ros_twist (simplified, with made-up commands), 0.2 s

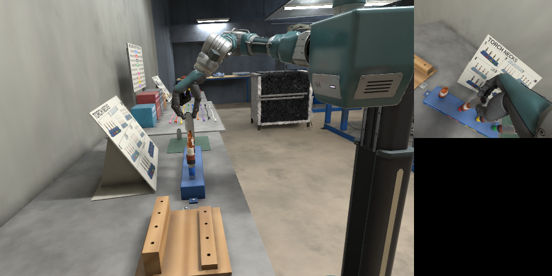R 476 -122 1025, -1 2 -100, 100 -2 -1, 16, tips 15 30 124, 24 60 125, 6 61 125, -10 43 56, -22 42 51. Base. Camera 471 667 1180, -6 -96 -29, -100 8 -5

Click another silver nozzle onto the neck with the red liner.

twist: {linear: {x: 0.003, y: -0.001, z: -0.037}, angular: {x: 0.00, y: 0.00, z: 0.00}}
gripper: {position: 0.002}
thumb: {thumb_x: 0.000, thumb_y: 0.000, thumb_z: 0.000}
index: {index_x: 0.000, index_y: 0.000, index_z: 0.000}
middle: {middle_x: 0.000, middle_y: 0.000, middle_z: 0.000}
ring: {ring_x: 0.000, ring_y: 0.000, ring_z: 0.000}
little: {little_x: 0.000, little_y: 0.000, little_z: 0.000}
cmd_vel: {linear: {x: 0.000, y: 0.000}, angular: {z: 0.00}}
